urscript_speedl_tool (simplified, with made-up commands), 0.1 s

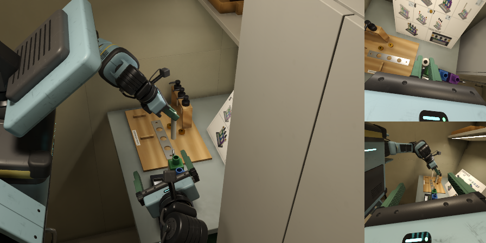R -36 671 709, -26 7 96, 90 -34 26, 110. L -12 803 1095, 61 76 22, 34 0 -94, 16. Base. Camera 1081, 1 60 80, 100 -2 0

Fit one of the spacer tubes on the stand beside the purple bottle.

right: speedl(in_tool([0.000, 0.000, 0.000, 0.00, 0.00, 0.00]), a=5)
right: rq_move(0)
left: speedl(in_tool([-0.032, 0.245, -0.025, -0.09, 0.03, 0.15]), a=5)
left: rq_move(255)
set_base([0.000, 0.000, 0.00])
